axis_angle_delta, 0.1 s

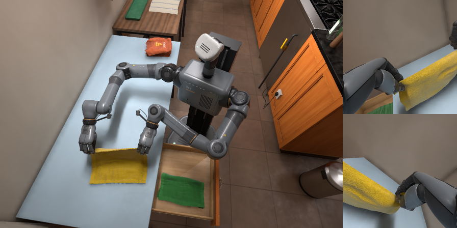R 665 -342 948, 31 14 -94, 86 37 34, 0, tips 18 48 119, 25 60 124, 6 60 124, -13 55 121. L 544 -129 949, 40 -11 -91, -86 -38 -33, 0, tips 15 -39 125, 24 -53 126, 6 -52 125, -13 -47 121. Base. Camera 777 167 1841, -48 -25 -84, -50 87 2

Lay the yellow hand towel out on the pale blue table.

right position: -0.5 -0.4 -0.4; rotation: -0.79 0.57 -0.22 0.1; thumb: 0.2 1.4 -0.6; index: -0.1 -1.4 -0.6; middle: 0.0 -0.5 -0.2; ring: 0.0 0.0 0.0
left position: -0.5 -0.3 -0.4; gripper: 0.0; thumb: 0.5 -3.2 -1.4; index: -0.2 1.9 -0.9; middle: 0.0 1.1 -0.6; ring: 0.0 0.0 0.0
